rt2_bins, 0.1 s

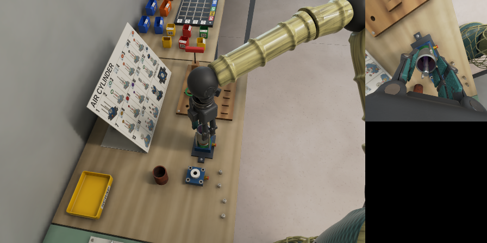R 647 -175 125, -1 0 -100, -90 43 1, 45. Base. Camera 403 276 921, 33 -46 -83, -86 -51 -7

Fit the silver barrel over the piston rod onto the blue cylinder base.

0 129 128 127 128 128 128 174 128 128 128
